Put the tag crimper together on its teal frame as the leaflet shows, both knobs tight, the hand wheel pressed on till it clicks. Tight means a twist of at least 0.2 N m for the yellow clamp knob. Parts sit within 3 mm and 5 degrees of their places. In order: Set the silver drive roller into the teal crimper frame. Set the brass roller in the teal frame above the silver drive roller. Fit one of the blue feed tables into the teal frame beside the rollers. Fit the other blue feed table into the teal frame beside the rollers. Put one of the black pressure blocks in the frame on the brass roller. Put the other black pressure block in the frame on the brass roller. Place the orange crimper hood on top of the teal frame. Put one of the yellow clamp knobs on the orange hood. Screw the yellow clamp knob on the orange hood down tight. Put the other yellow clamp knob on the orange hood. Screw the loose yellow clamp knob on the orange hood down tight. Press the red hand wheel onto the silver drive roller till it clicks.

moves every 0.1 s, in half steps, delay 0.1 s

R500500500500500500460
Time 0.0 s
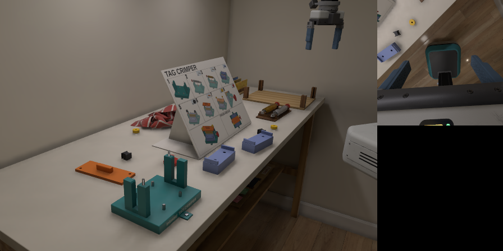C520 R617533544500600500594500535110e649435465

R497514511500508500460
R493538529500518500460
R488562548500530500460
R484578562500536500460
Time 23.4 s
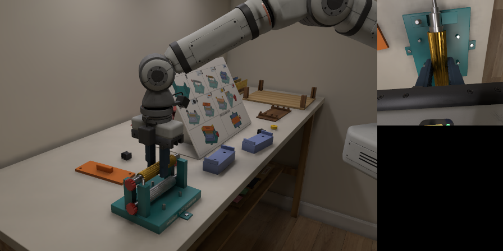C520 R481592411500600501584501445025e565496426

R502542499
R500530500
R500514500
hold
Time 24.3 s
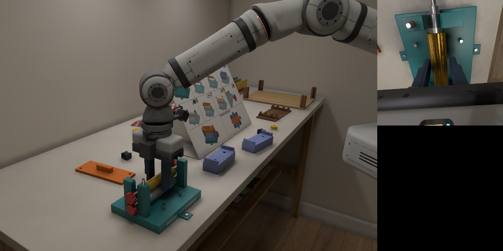C520 R481600411500600500584500446038e564501426

R500482500
R500454500
R500420500501494502500
R500400500501484502500
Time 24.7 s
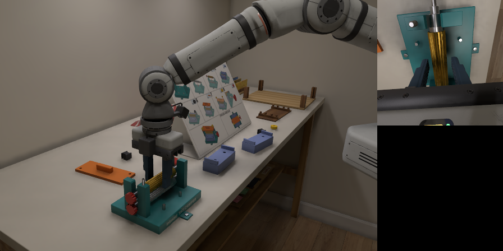C520 R481596411500600500584500446040e564499426

R511406512500474500500
R531436535499468498500
R552474560499462498500
R566500578500460500500
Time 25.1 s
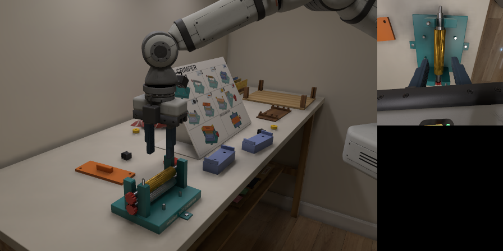C520 R483579414500600500591500459040e569487428

R576514586500460500490
R580518590502460499500
R580518590502460499500
R579518589500460500500
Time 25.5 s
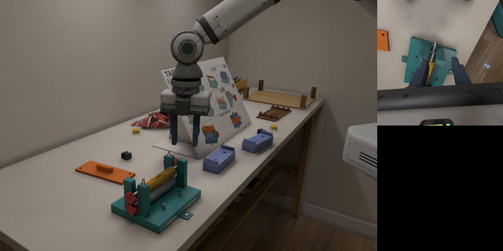C520 R498581430500600500599500487038e577473437

R579518589500460500500
R579518589502460499500
R577518590502460499500
R577520590499460498500
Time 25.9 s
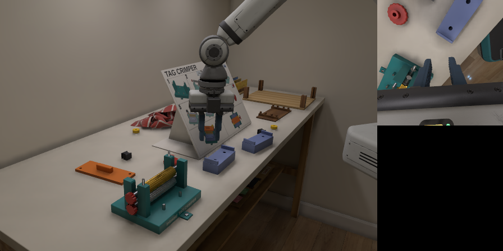C520 R514584448499600500599501515030e584464445

R577520590499460498500
R579518589502460499500
R579518589502460499500
R579518589500460500500
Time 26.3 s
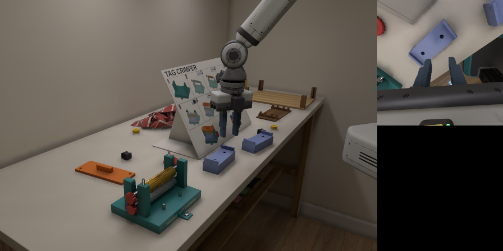C520 R529588466500600500591500542030e590459455

R577518590500460500500
R576518586502460499500
R561524569502466499500
R536536540502478499500
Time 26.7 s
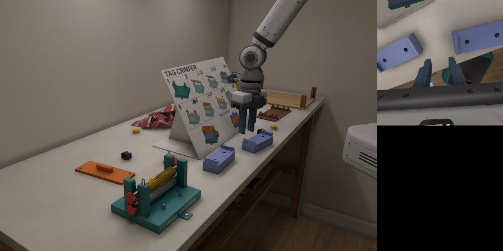C520 R545592484500600499576501565030e596457466

R513536516500490500500
R502522503
hold
hold
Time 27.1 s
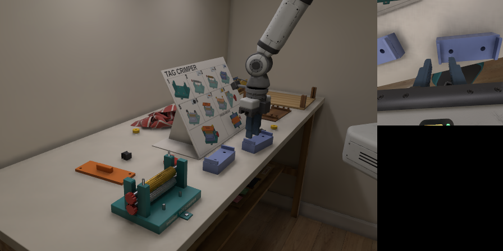C520 R550598489500600499569501573030e595460470

hold
hold
hold
R497512499502498499500
R494526501
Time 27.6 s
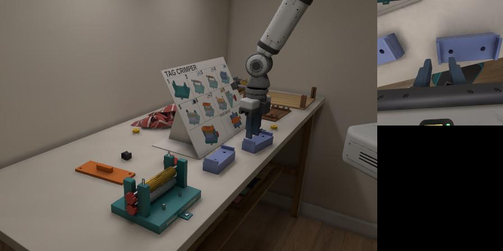C520 R550598489500600500569500572030e595460470

R494534501
R498528501
R502516499
R500506500
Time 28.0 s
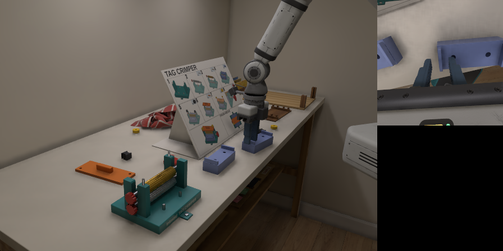C520 R549604490500600500568500573030e591464471

hold
R500500500500498500470
hold
hold
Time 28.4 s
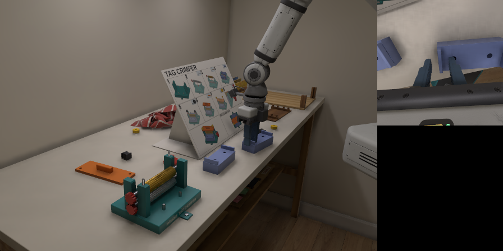C520 R549605490500600500568500573030e591464472

hold
hold
hold
hold
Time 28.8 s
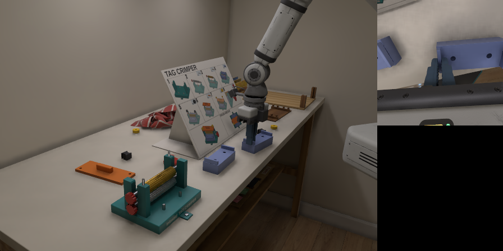C520 R549605490500600500568500574005e591464472

hold
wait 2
R497474490
R495450475
R487446443500498500500
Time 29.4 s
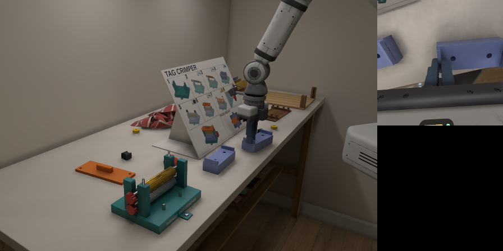C520 R548602489500600500568500574005e591463471

R481460412500496500500
R473474394500494500500
R474478391
R475478390497496499500
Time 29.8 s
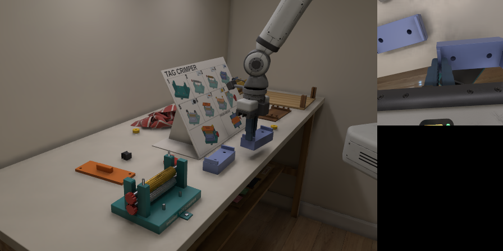C520 R544594471500600501566499576005e594457460

R472478392497494499500
R469480391500494500500
R463482392500494500500
R457484394
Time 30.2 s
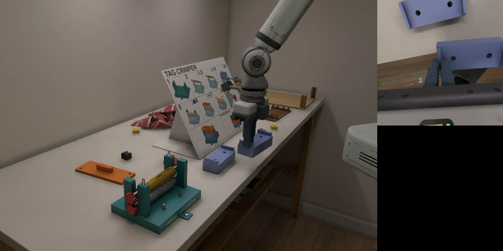C520 R539590449500600501563499578005e593456448

R451486397498496501500
R447490401498494501500
R440490405498494501500
R432492407500494500500
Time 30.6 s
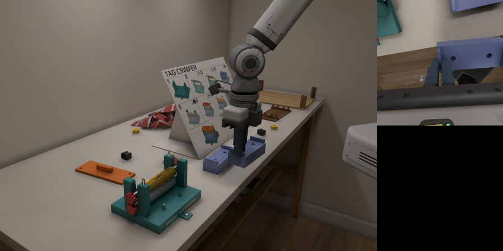C520 R529587428500600500560500580005e591458436

R427494410500494500500
R424496414
R420498419498496501500
R418500422498496501500
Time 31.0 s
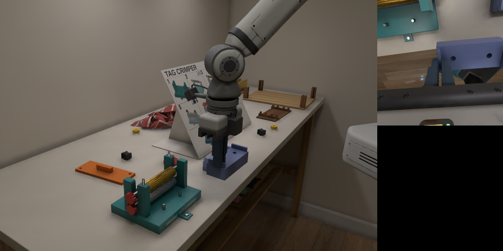C520 R514586410501600500558499582005e584466427

R418500422498494501500
R418500422500494500500
R422502429500494500500
R430514452
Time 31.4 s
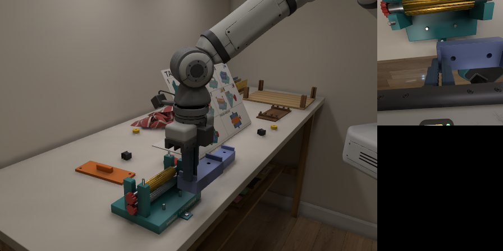C520 R497586395501600500554499584005e575479419

R440524479
R453532501
R463532512
R479522512
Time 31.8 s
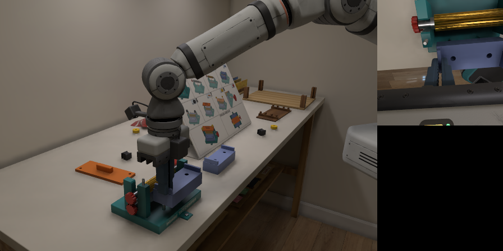C520 R486592391501600500553500585005e568495416

hold
hold
hold
hold
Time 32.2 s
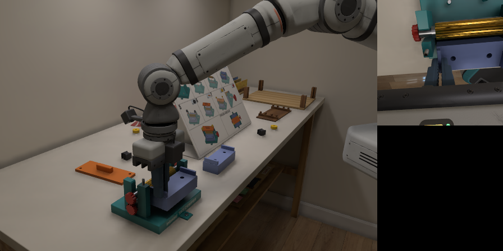C520 R484594392501600500554500584005e566499416

R497506504
R494512506
R496518505
R498518501
R500518500
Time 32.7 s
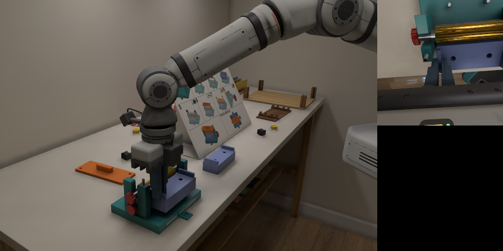C520 R483596393501600500554500584005e566501417

R500518500
R500512500
hold
hold
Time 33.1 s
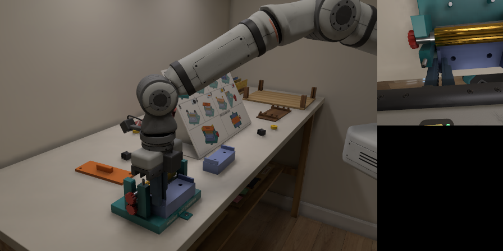C520 R483599393501600500554500584005e565503417

R502500499500500500515
hold
hold
hold
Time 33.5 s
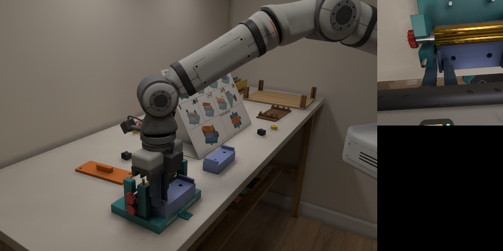C520 R483599392500600500554500584016e565503416

R501496502
R508474507
R520452516
R547452535
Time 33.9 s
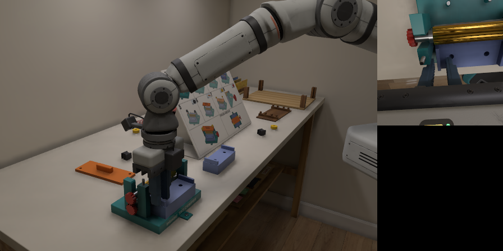C520 R484596393501600500554500584020e566501417

R572472556500498500510
R587490570
R589498577
R583500582
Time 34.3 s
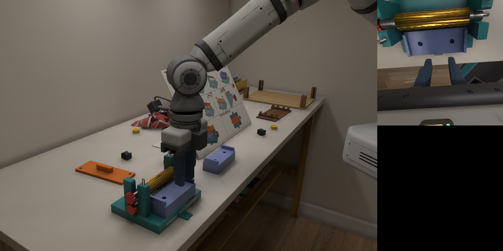C520 R499591405500600500553500585030e573482422

R571502591
R552502601
R535504609502498499500
R518504611
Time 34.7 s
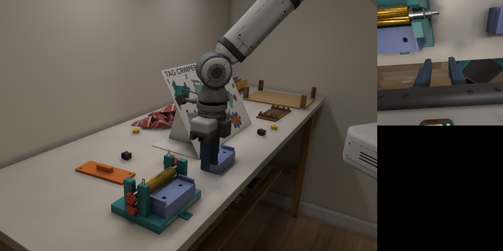C520 R512592424500600499553500585030e579470431

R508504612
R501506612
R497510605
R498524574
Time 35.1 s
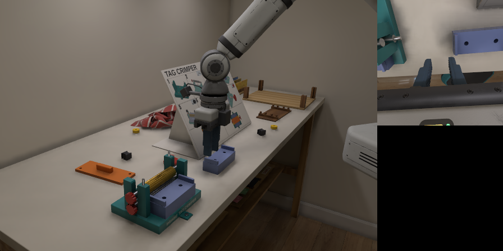C520 R513593446500600500552500585030e580469443

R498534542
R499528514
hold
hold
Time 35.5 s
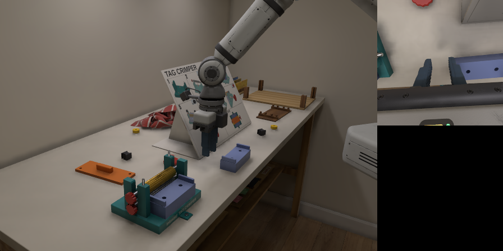C520 R513598454501600500552500585030e578472449

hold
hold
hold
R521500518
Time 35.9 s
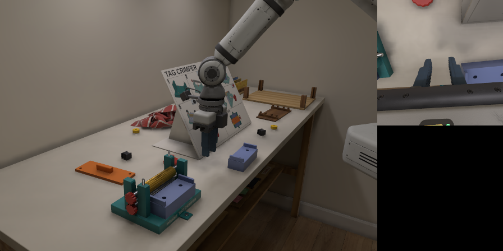C520 R513598454501600500552500585030e578472449

R540500535500498500500
R552500549
R553498550
R556500551
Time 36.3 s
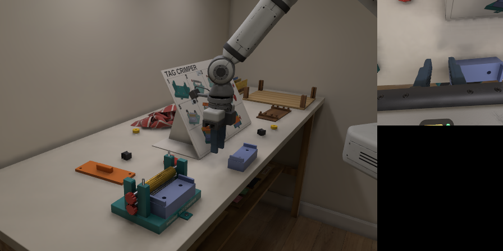C520 R520598461500600500551500586030e580469452

R556500551501498502500
R556500551
R555500549
R555500549
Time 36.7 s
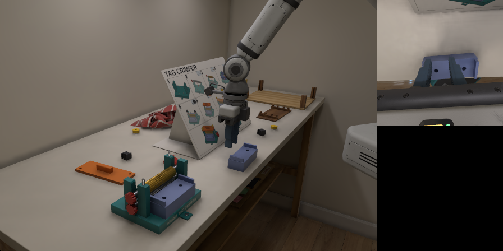C520 R532598471499600500550500586030e586465458

R555500549500498500500
R550500545
R542500538
R524500523
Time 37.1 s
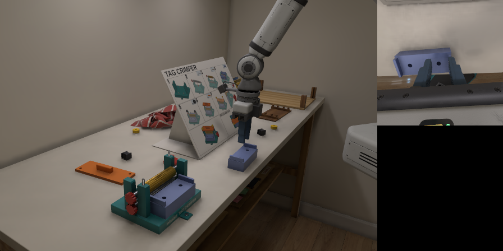C520 R542598481499600500550501587030e591461464

hold
hold
hold
R505514502
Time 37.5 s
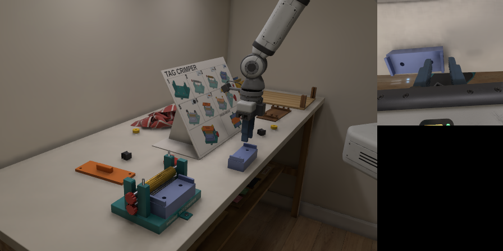C520 R544598483499600500550500587030e592461466

R513528502499500498500
R512534500
R505528502
R502516499
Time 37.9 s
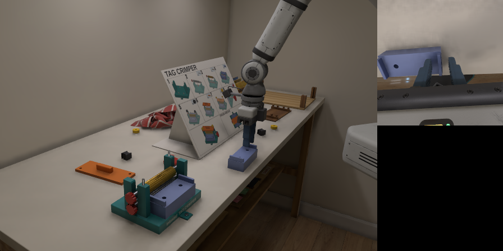C520 R546603483500600500550500587030e590463467

R500506500
hold
R500500500500500500470
hold
hold
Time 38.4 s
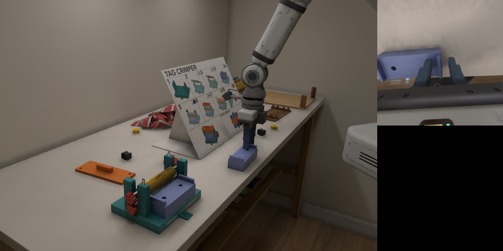C520 R546605483500600500550500587030e589464468

hold
hold
hold
hold
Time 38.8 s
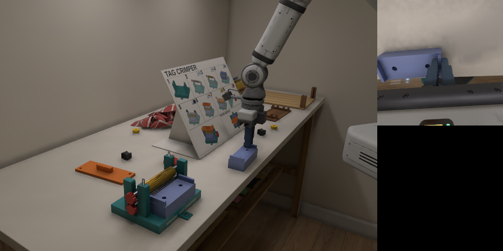C520 R546605483500600500550500587005e589464468

hold
R495470498
R483442494
R451430482
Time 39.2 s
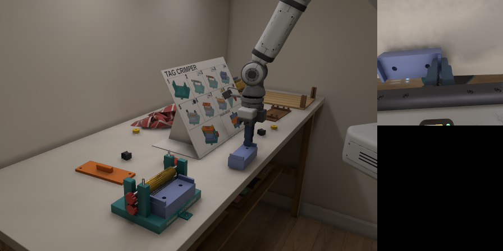C520 R545601483500600500550500587005e590464467

R420444471
R397462463
R390474463500502500500
R389478461
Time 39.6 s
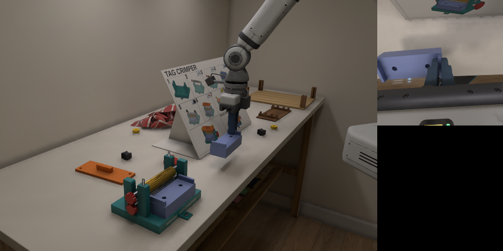C520 R529591477501600500550500587005e590462462

R388480459500502500500
R388480459
R388480459500502500500
R388480459
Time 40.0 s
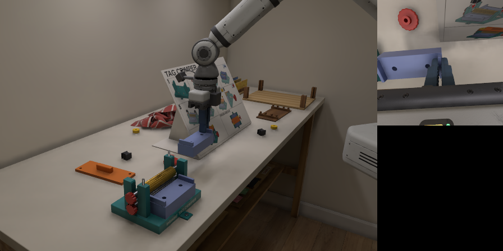C520 R506587469501600500551499586005e580470457

R391482456499502503500
R396484446499502503500
R405486429
R423490410500502500500
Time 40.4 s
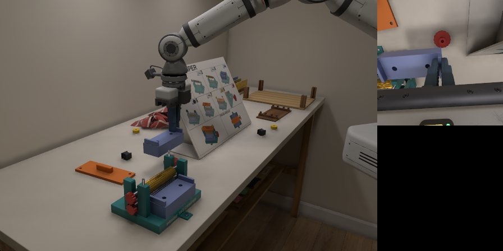C520 R485584459501600500552499585005e570484452

R441494398
R454500393
R466508398
R488528429498502501500
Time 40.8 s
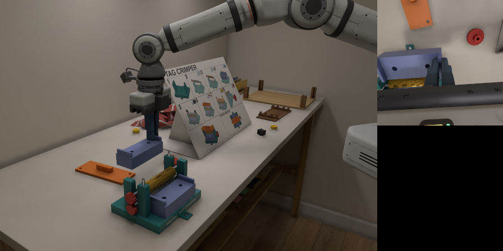C520 R473583439501600501553499585005e563499442

R513546461
R528548480
R530540483
R520522487
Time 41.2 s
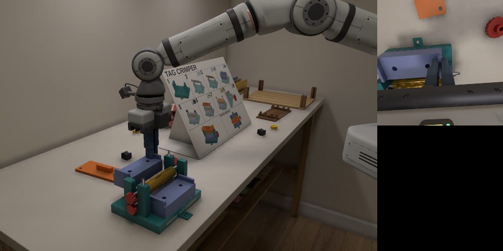C520 R476591430501600500554499584005e562501437

hold
hold
hold
R503508501
R504516500
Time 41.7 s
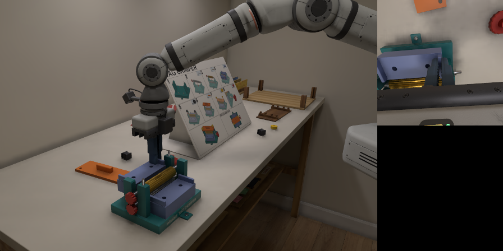C520 R477593429501600500554499584005e563499436

R504520500
R502518499
R502518499
R500518500
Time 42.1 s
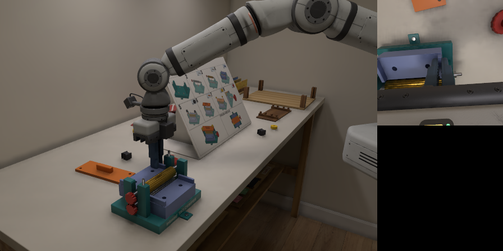C520 R478597429501600500554499584005e563501436

R500512500
hold
hold
R500500500500500500515
